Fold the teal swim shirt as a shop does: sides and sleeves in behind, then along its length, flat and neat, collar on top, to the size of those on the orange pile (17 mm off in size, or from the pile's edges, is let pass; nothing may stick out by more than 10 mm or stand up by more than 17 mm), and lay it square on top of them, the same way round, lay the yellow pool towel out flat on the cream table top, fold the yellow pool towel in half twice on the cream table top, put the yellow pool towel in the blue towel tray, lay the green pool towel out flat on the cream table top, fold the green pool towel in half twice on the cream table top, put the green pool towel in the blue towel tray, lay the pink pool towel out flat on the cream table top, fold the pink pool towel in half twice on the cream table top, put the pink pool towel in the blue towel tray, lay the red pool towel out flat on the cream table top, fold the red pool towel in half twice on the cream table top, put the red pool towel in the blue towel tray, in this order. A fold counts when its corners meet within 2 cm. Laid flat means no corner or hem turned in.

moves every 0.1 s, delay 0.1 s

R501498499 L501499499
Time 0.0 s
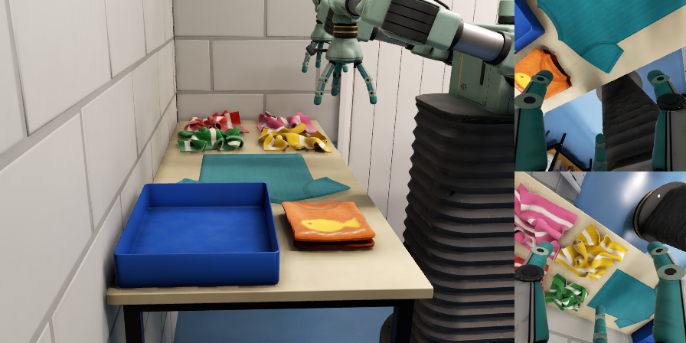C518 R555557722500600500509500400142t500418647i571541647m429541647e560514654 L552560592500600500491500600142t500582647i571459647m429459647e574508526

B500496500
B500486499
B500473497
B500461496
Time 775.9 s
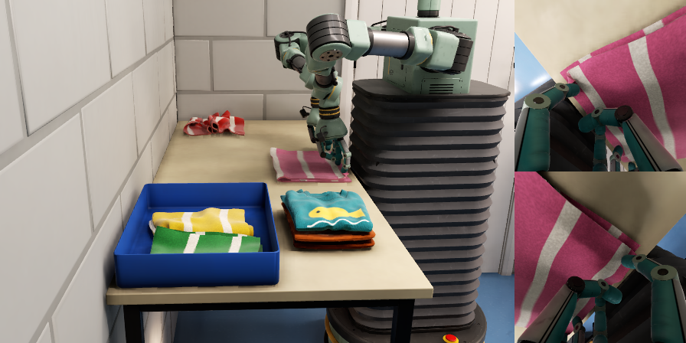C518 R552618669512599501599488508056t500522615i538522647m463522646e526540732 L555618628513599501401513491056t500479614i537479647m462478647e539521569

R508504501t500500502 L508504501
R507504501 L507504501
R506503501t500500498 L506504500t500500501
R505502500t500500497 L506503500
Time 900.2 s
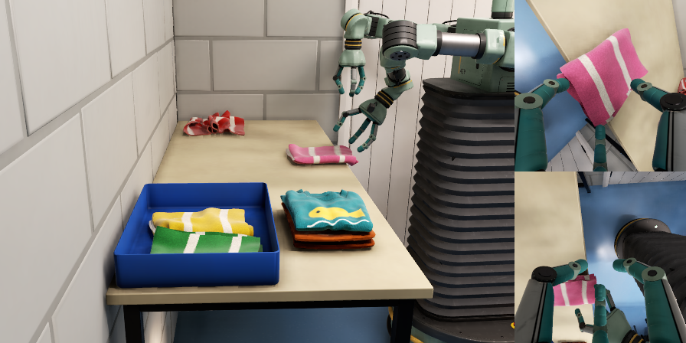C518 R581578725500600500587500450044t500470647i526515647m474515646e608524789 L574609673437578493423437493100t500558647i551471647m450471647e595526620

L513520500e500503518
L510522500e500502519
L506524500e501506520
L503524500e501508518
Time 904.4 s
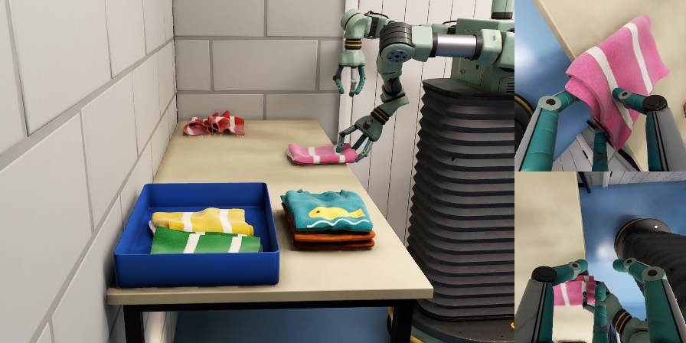C518 R581578725500600500587500450044t500470647i526515647m474515646e608524789 L571622672437578493423437493039t500528647i523487647m477486647e595528628

Lt500494499i494503499m505503499
L500496499t500493499i494504499m505503499
Lt500494499i495504499m505503499
L501497500t500494500i495503500m504503500
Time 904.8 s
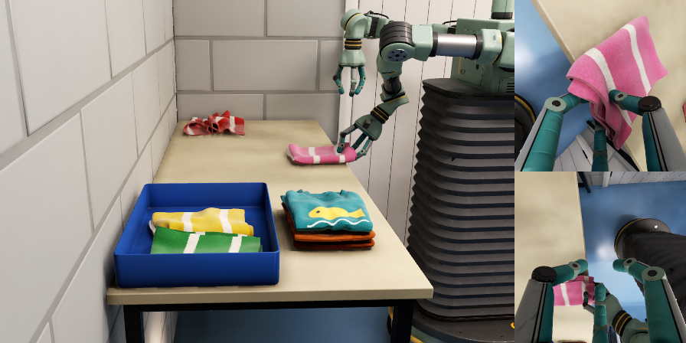C518 R581578725500600500587500450044t500470647i526515647m474515646e608524789 L571621672437578493423437493026t500522647i517490647m482489647e595527627

L501497500t500494500i495503500m504502500
Lt500494500i495503500m504503500
Lt500492499i494504499m505503500
Lt500497498i493505498m506503499
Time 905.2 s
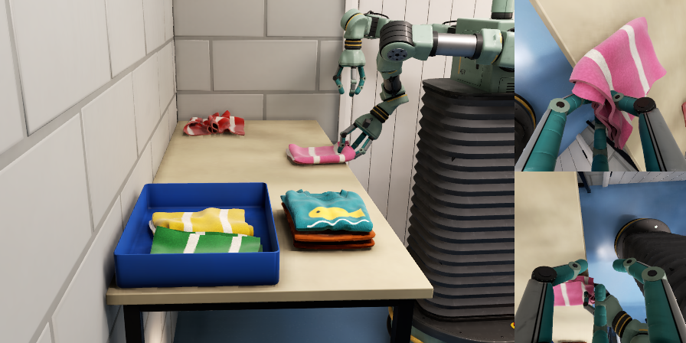C518 R581578725500600500587500450044t500470647i526515647m474515646e608524789 L571621672437578493423437493020t500519648i514491648m484491647e595527627

Li497503498m507504499
Lt500498498m507504499
Li497502498m507504498
Lm506503498
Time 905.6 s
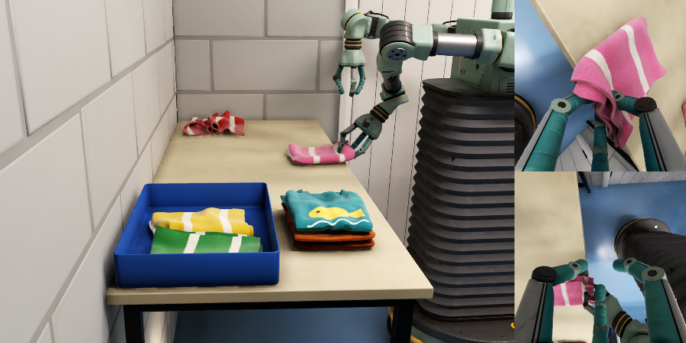C518 R581578725500600500587500450044t500470647i526515647m474515646e608524789 L571621672437578493423437493018t500520648i514492648m488493648e595526627

Lt500491496i489506494m511506494
Lt500485493i481511489m518510489
Lt500480490i476514485m523513484
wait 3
L501498499
L500495499
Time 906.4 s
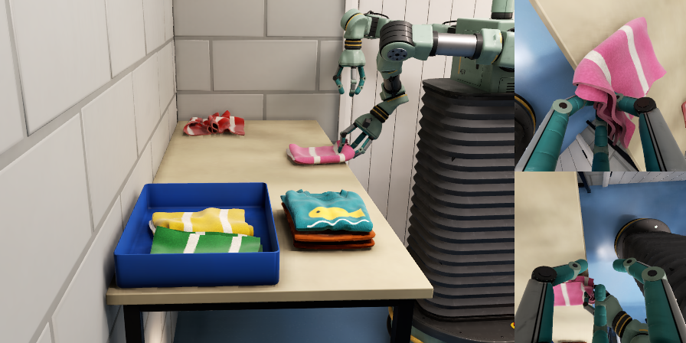C518 R581578725500600500587500450044t500470647i526515647m474515646e608524789 L571621672437578493423437493012t500518647i510493647m489496647e595526627

L499490499
L498486499
L497483498e501486495
L496481498501500500500e501484493
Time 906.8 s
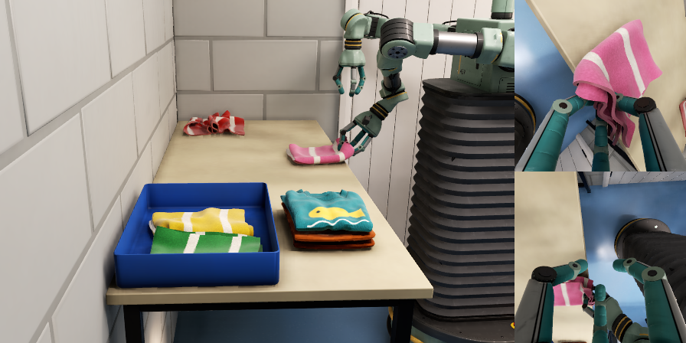C518 R581578725500600500587500450044t500470647i526515647m474515646e608524789 L570618672437578493423437493012t500518647i510493647m489496647e595525627

L495479498501501500500
L494477498
L493476498
L492474498
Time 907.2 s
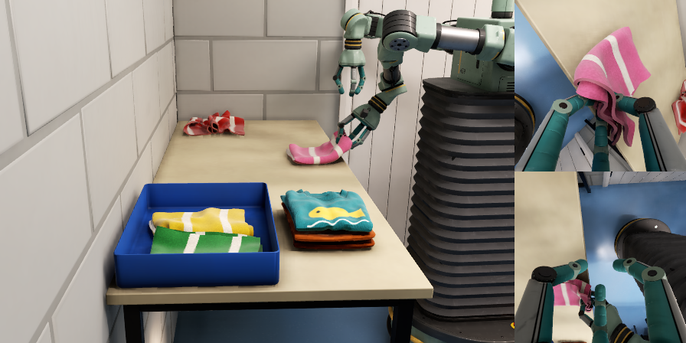C518 R581578725500600500587500450044t500470647i526515647m474515646e608524789 L568612672438578494422437493012t500518647i510493647m489496647e595519625

L490473498
L489472497
L488472496
L487471496
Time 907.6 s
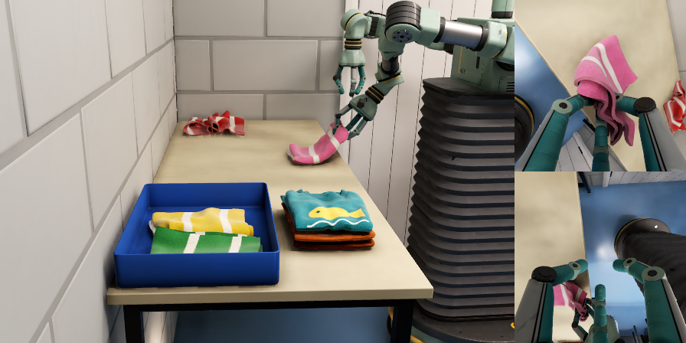C518 R581578725500600500587500450044t500470647i526515647m474515646e608524789 L565604672438578494422437493012t500518647i510493647m489496647e596514622

L485470495501500499500e506481487
L483469494
L480468493501500498500
L479468491500500497500
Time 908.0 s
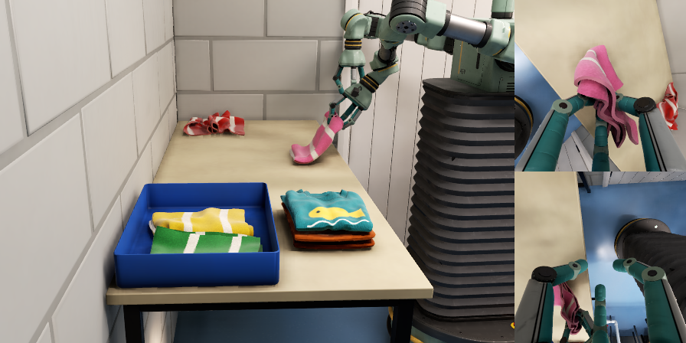C518 R581578725500600500587500450044t500470647i526515647m474515646e608524789 L560595670438579495422438493012t500518647i510493647m489496647e598507618

L478469490500501497500
L477469489500500497500
L477470488501500497500
L478470487501500497500
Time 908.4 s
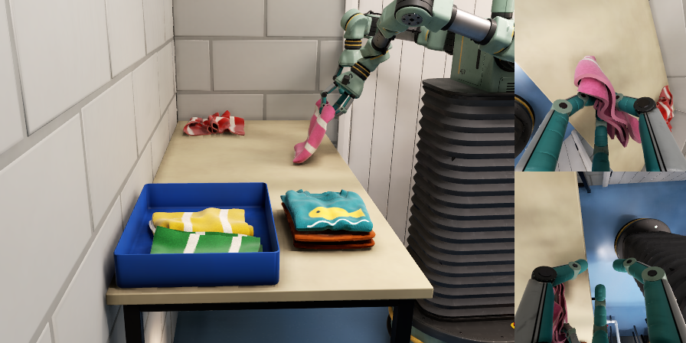C518 R581578725500600500587500450044t500470647i526515647m474515646e608524789 L552586667441581495420441493012t500518647i510493647m489496647e600502612

L479471485501500497500
L480471482
L481471479500500498500
L481471476500500498500
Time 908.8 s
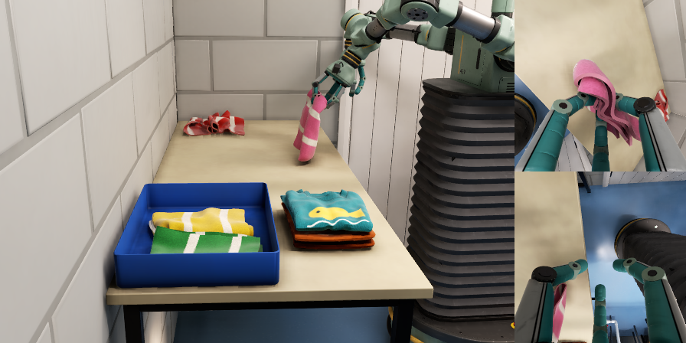C518 R581578725500600500587500450044t500470647i526515647m474515646e608524789 L545577663444583495418444492012t500518647i510493647m489496647e602499607

L481472474500500498500
L482474472500500498500
L482475470500500498500
L482476469500500498500
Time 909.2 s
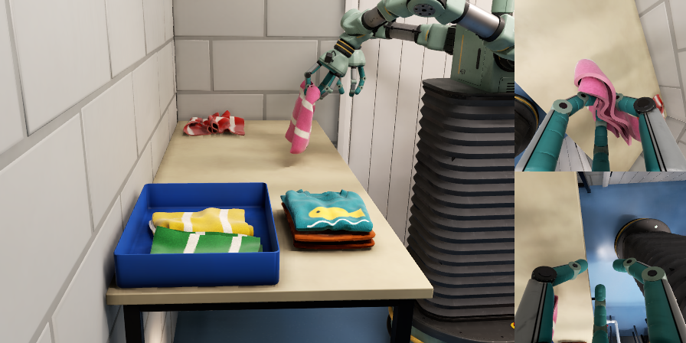C518 R581578725500600500587500450044t500470647i526515647m474515646e608524789 L539569655446584495416446493012t500518647i510493647m489496647e605496601

L483477469500500498500
L484480469501500498500e505497487
L484482470
L484484470500500499500
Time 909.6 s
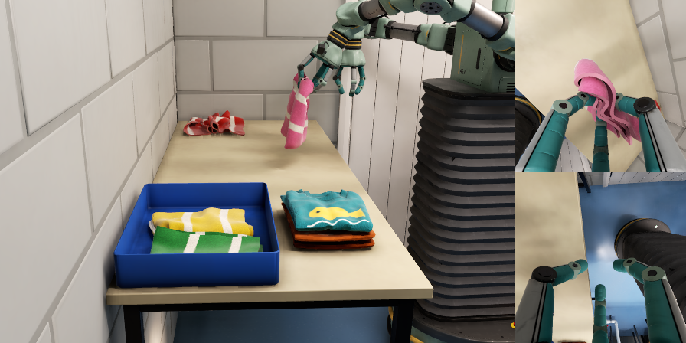C518 R581578725500600500587500450044t500470647i526515647m474515646e608524789 L533562645448585496415448492012t500518647i510493647m489496647e607494596

L484485470500500499500
L485486470500500498500
L486487470
L487488471
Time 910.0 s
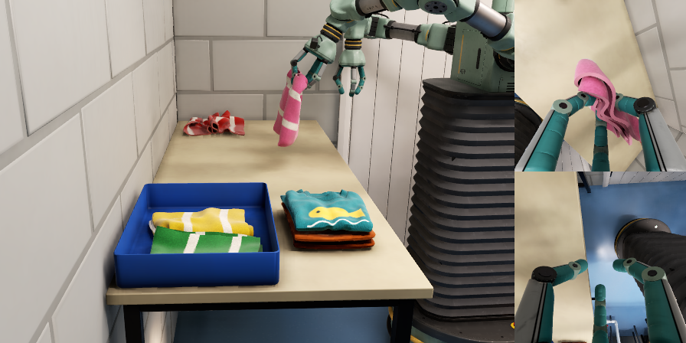C518 R581578725500600500587500450044t500470647i526515647m474515646e608524789 L528558636450586496414450492012t500518647i510493647m489496647e609494592

L487489472500500499500
L488490473
L489491474500500499500
L490491474500500499500
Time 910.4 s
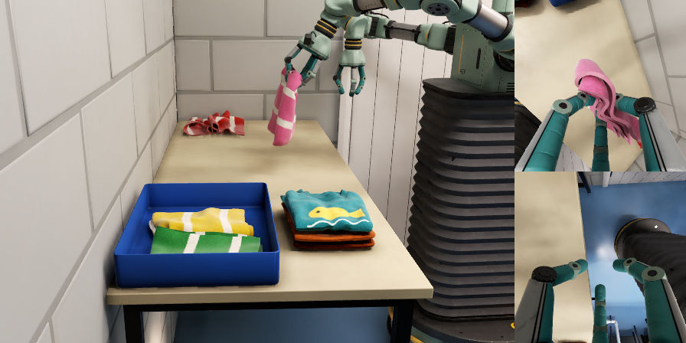C518 R581578725500600500587500450044t500470647i526515647m474515646e608524789 L523555628451587496413451493012t500518647i510493647m489496647e609495589

L490492475
L491493476500500499500
L492494478
L493495480
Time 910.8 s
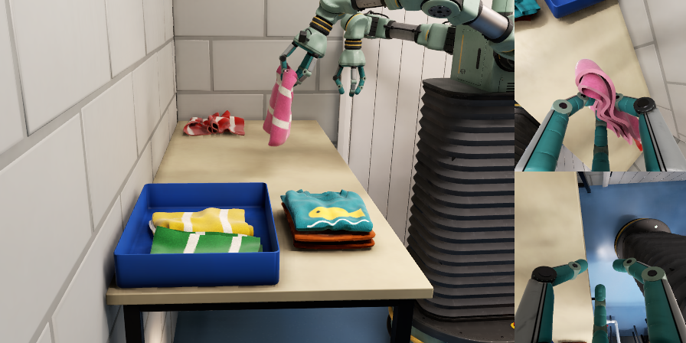C518 R581578725500600500587500450044t500470647i526515647m474515646e608524789 L520553620452588496413452492012t500517647i510493647m489496647e610496587

L494496482
L495497484500500499500
L495497486
L497497490
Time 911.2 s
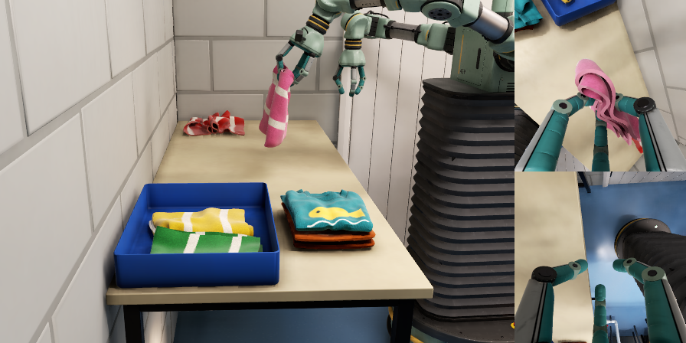C518 R581578724500600500587500450044t500470647i526515647m474515646e608524789 L517552614453588496412453492012t500517647i510493647m489496647e609497586

hold
hold
hold
hold
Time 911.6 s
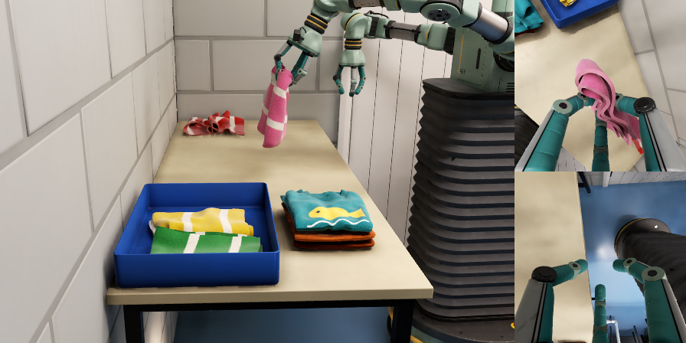C518 R581578724500600500587500450044t500470647i526515647m474515646e608524789 L516552613453588496412453493012t500517647i510493647m489496647e609498586

hold
hold
hold
hold
hold
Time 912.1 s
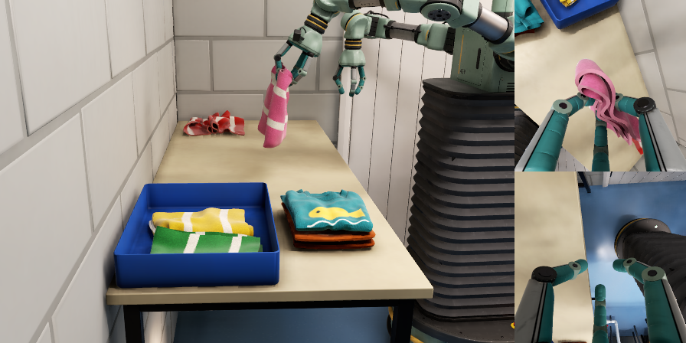C518 R581578724500600500587500450044t500470647i526515647m474515646e608524789 L516552613453588496412453492012t500517647i510493647m489496647e609498586

hold
hold
B502502500
B507508500
B513516500
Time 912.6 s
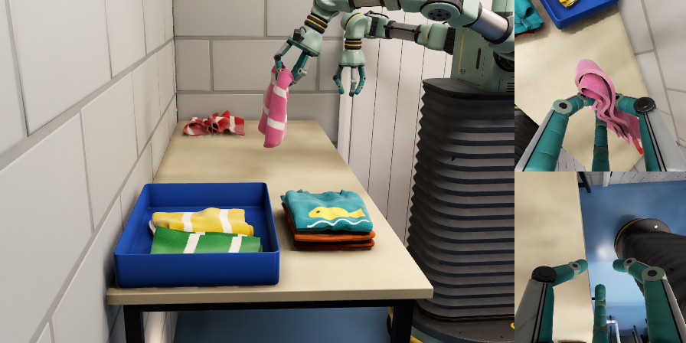C518 R580578724500600500587500450044t500470647i526515647m474515646e608524788 L516551612453588496412453493012t500517647i510493647m489496647e609498586

R499499496500500500500 B519523500
B525530500
B531536500
B535541499
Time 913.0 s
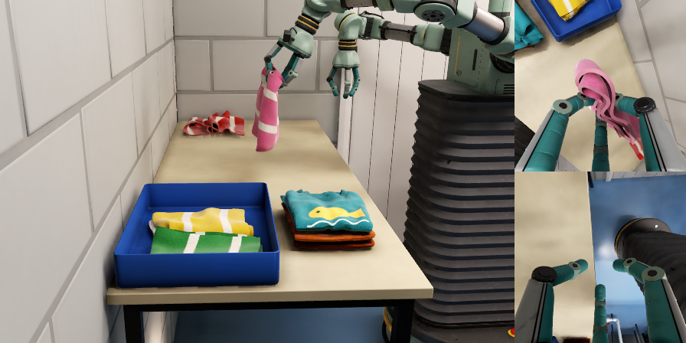C518 R572578712500600500587500450044t500470647i526515647m474515646e601524778 L508552601453588496412453493012t500517647i510493647m489496647e602498576

B539545499
B542549499
B544552500
B544553500
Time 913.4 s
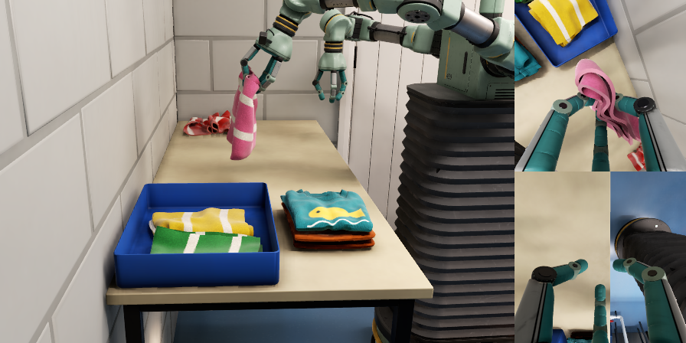C518 R557578692500600500587500450044t500470647i526515647m474515646e587524759 L492552580453588496412453493012t500517647i510493647m489496647e587498556

B545554500
B545553500
B543551500
B541548500
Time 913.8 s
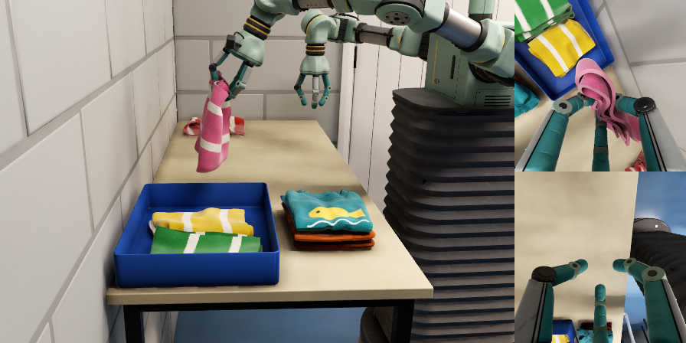C518 R540578667500600500587500450044t500470647i526515647m474515646e570524735 L475552555453588496412453493012t500517647i510493647m489496647e570498532

B538544499
B533539499
B528534500
B523527500
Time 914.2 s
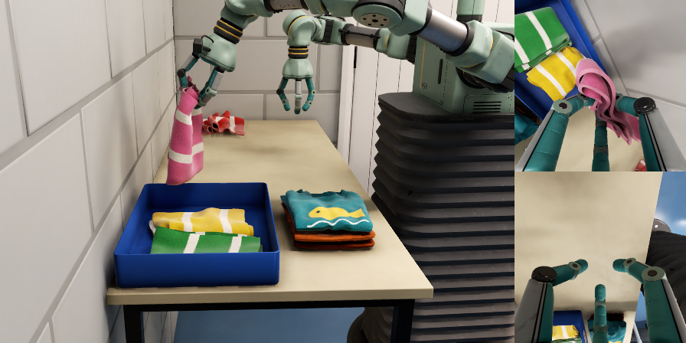C518 R526578648500600500586500450044t500470647i526515647m474515646e555524715 L461552536454588496412453493012t500517647i510493647m489496647e555498512

B518520500
B511513500
B505506500
hold
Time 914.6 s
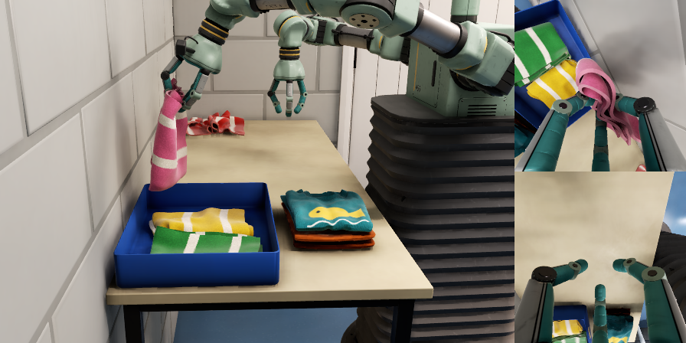C518 R520578639500600500587500450044t500470647i526515647m474515646e548524705 L455552528453588496412453493012t500517647i510493647m489496647e548497502

hold
hold
hold
hold
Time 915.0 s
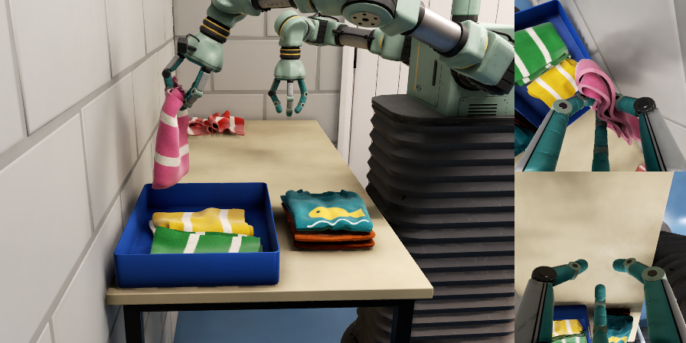C518 R520578640500600500586500450044t500470647i526515647m474515646e548524704 L455551529453588496412453493012t500517647i510493647m489496647e548498502

hold
hold
hold
hold
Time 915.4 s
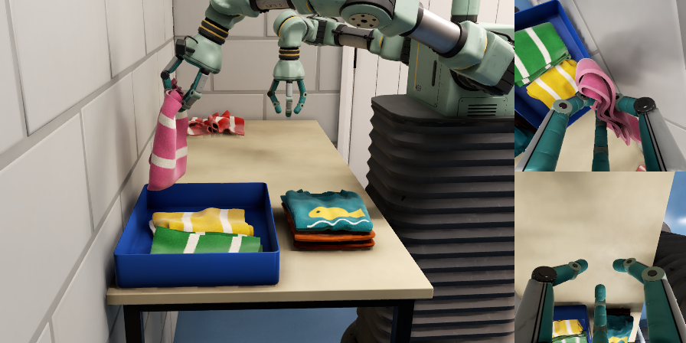C518 R520578640500600500587500450044t500470647i526515647m474515646e548524704 L455552528453588496412453493012t500517647i510493647m489496647e548498502

hold
hold
hold
hold
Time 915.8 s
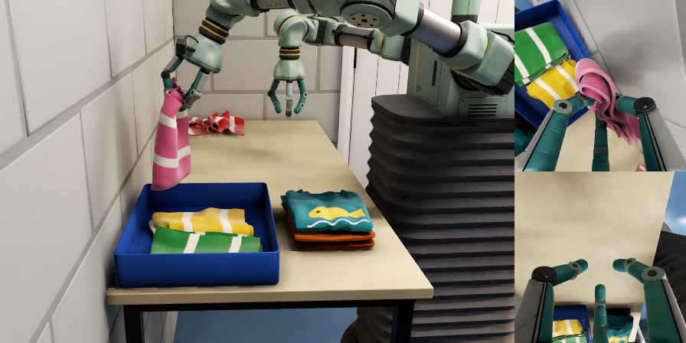C518 R520578640500600500586500450044t500470647i526515647m474515646e548524704 L455552528453588496412453493012t500517647i510493647m489496647e548498502

hold
hold
hold
hold
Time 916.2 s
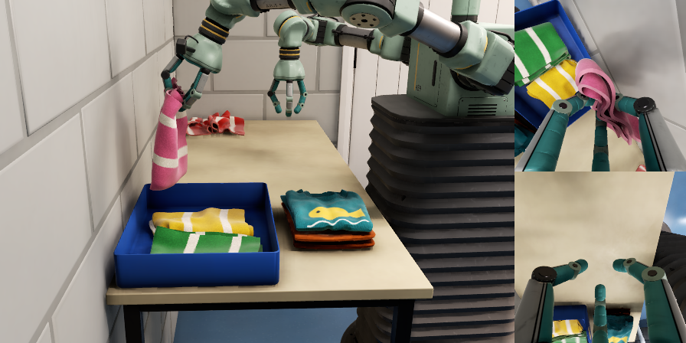C518 R520578640500600500586500450044t500470647i526515647m474515646e548524704 L455552528453588496412453493012t500517647i510493647m489496647e548498502

hold
hold
hold
hold
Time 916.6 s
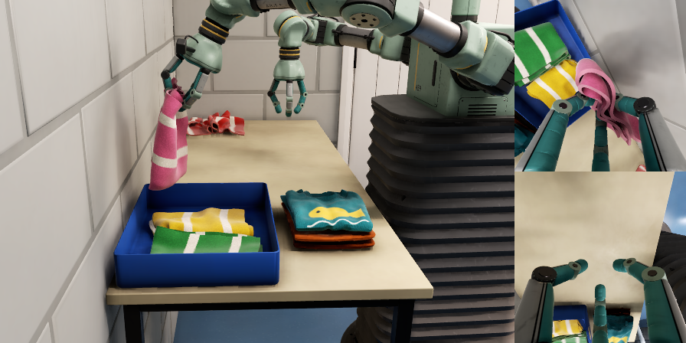C518 R520578640500600500586500450044t500470647i526515647m474515646e548524704 L455552528453588496412453493012t500517647i510493647m489496647e548498502

hold
hold
hold
hold
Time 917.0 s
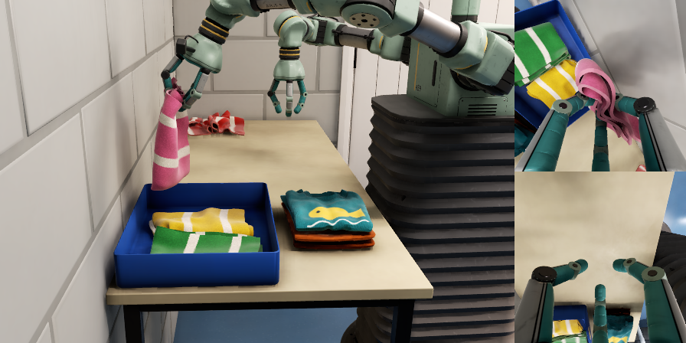C518 R520578640500600500586500450044t500470647i526515647m474515646e548524704 L455552528453588496412453493012t500517647i510493647m489496647e548498502

L500500499
L498502498
L496503497
L495504497500500499500
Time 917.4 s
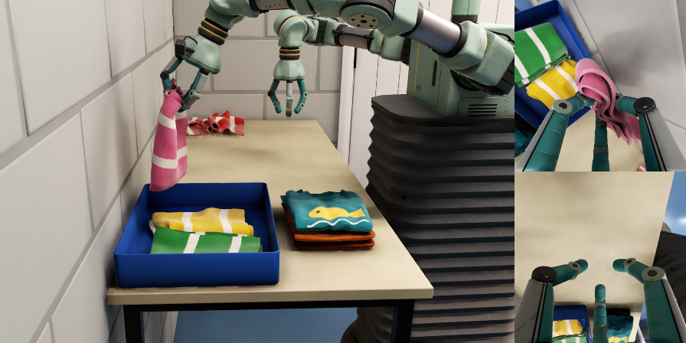C518 R520578640500600500586500450044t500470647i526515647m474515646e548524704 L454552528453588496412453493012t500517647i510493647m489496647e547498502

L494505497
L494507497500500499500
L493507496
L493508496500500499500
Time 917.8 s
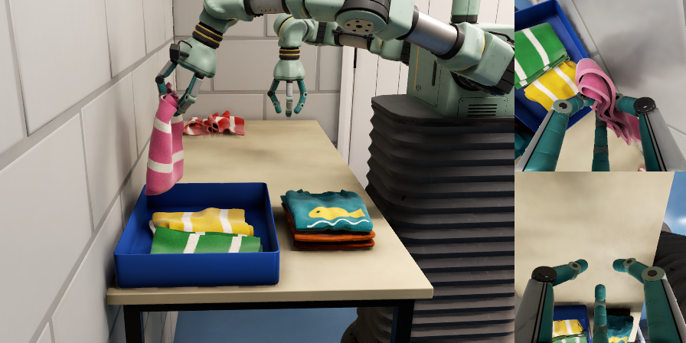C518 R520578640500600500586500450044t500470647i526515647m474515646e548524704 L452554527454589496411454493012t500517647i510493647m489496647e546500504

L493509496
L493510497501500499500
L494511497501499499500
L494513497
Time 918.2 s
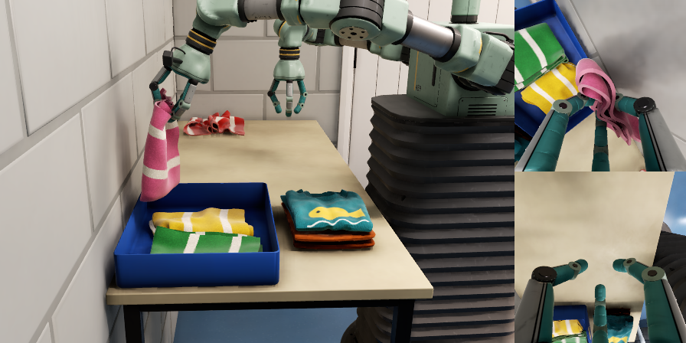C518 R520578640500600500586500450044t500470647i526515647m474515646e548524704 L449558526456590497411455493012t500517647i510493647m489495647e543503506

L495514498500500499500
L495516499500500499500
L496517499500500499500
L496517499500500499500
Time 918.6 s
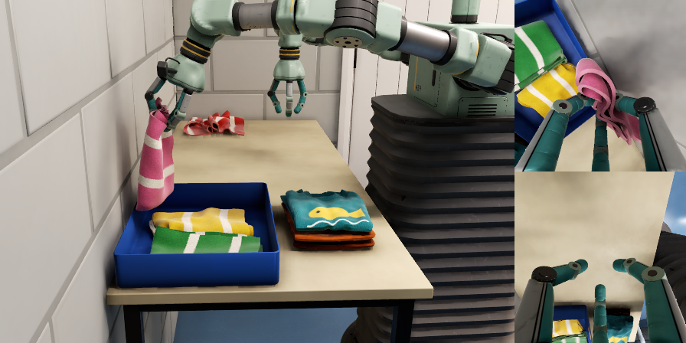C518 R520578640500600500586500450044t500470647i526515647m474515646e548524704 L447563526457590497410457492012t500517647i510493647m489495647e541508509

L498518499
L500517499
L506516500500500501500
L512514500500500502500
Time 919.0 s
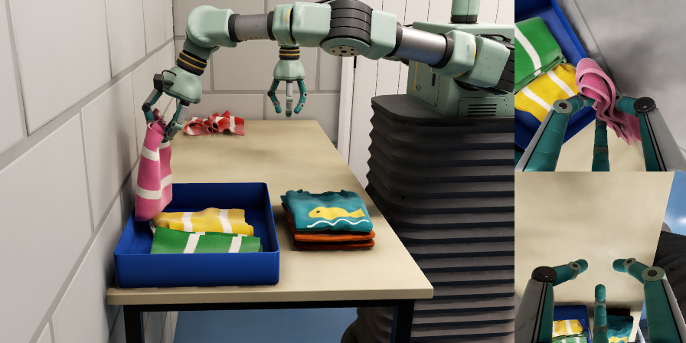C518 R520578640500600500586500450044t500470647i526515647m474515646e548524704 L445569526458591497410458492012t500517647i510493647m489495647e540512510

L518513501500500503500
L521512501500500503500
L522512502500500503500
L522512502500500503500
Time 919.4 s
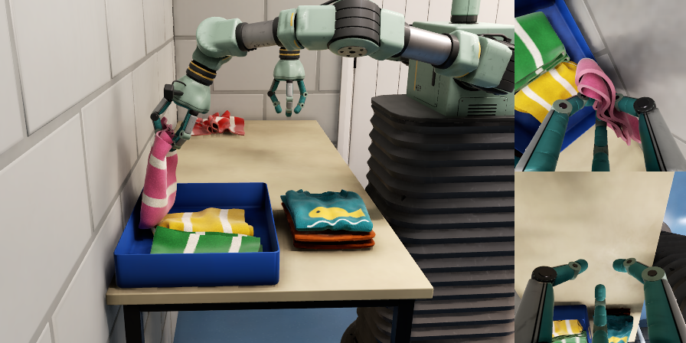C518 R520578640500600500586500450044t500470647i526515647m474515646e548524704 L450573526455589496411455492012t500517647i510493647m489495647e542511504

L522511502
L522511501500500502500
L521511501500500502500
L520511501500500502500
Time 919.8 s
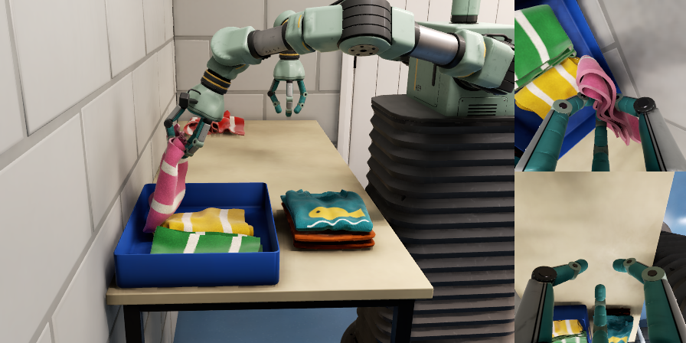C518 R520578640500600500586500450044t500470647i526515647m474515646e548524704 L456578527453588496412453492012t500517647i510493647m489495647e545510497

L515507501
L510504501500500501500
hold
hold
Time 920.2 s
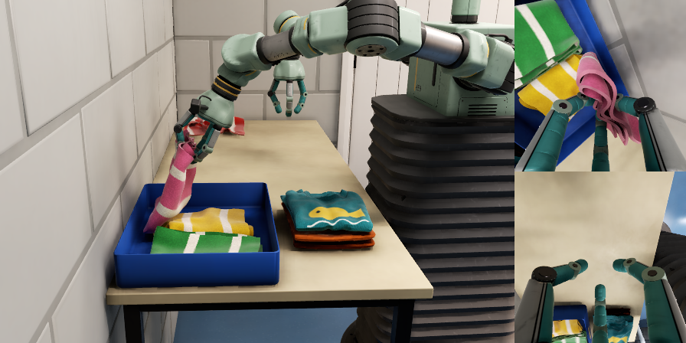C518 R520578640500600500586500450044t500470647i526515647m474515646e548524704 L460580527451587496413451492012t500517647i510493647m489495647e547510493

hold
L501498499
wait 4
L507503500500500501500
L513507501500500502500
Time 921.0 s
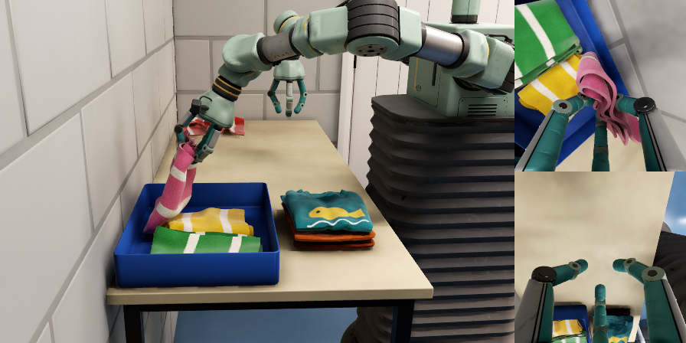C518 R520578640500600500586500450044t500470647i526515647m474515646e548524704 L460580527451587496413451492012t500517647i510493647m489495647e547510493

L517511501500500503500
L519512502500500503500
L518513502
L518513501500500502500
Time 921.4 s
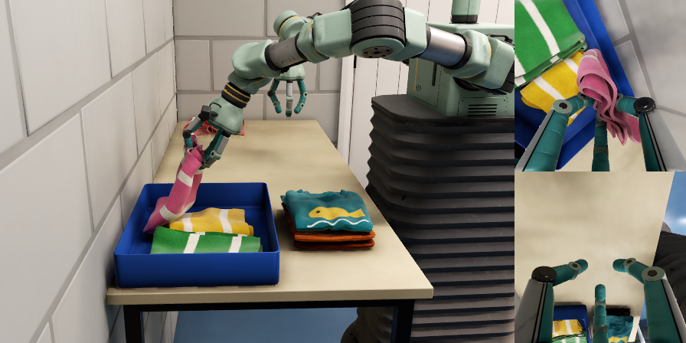C518 R520578640500600500586500450044t500470647i526515647m474515646e548524704 L465584527449586496415449493012t500517647i510493647m489495647e549510490

L517514501500500502500
L517514501500500503500
L517513501
L517513501500500503500
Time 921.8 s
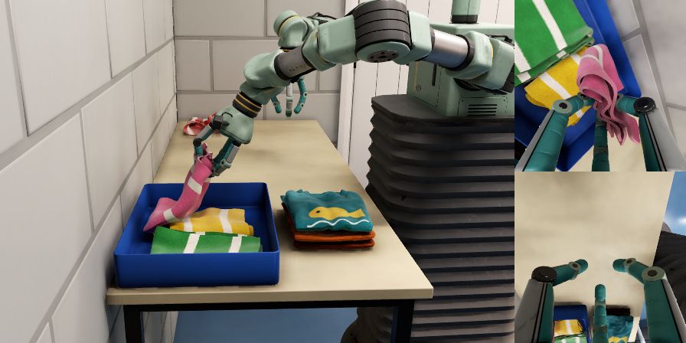C518 R520578640500600500586500450044t500470647i526515647m474515646e548524704 L470589528447584496416447493012t500517647i510493647m489496647e551512487

L516512502e501504497
L515512501499500502500
L514511501499500502500
L514511501500500502500
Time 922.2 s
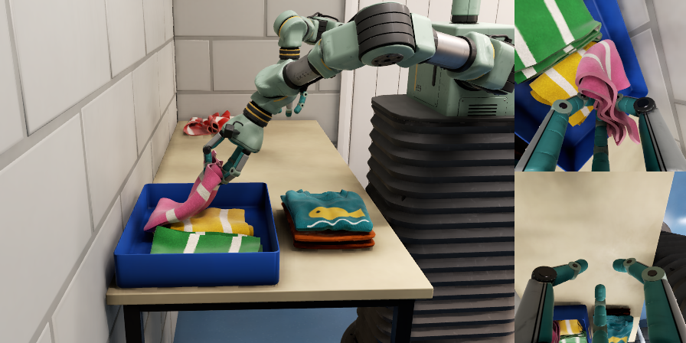C518 R520578640500600500586500450044t500470647i526515647m474515646e548524704 L475593528445583495417445493012t500517647i510493647m489496647e552513485

L513511501500500502500
L513511501500500502500
L512510501500500502500
L511510501500500502500
